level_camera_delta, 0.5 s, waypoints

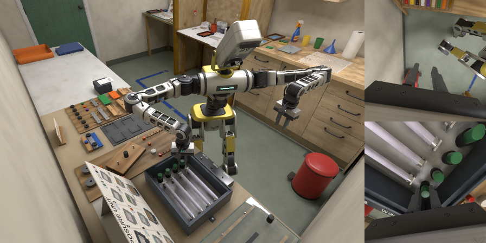R 10 840 693, 0 100 0, -100 0 3, 19. L 512 686 810, 0 100 0, -52 0 85, 32. Base. Camera 888, 1 64 77, 100 -1 0

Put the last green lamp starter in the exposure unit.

R500497500500500500511 L500500501500500500500 B500500500
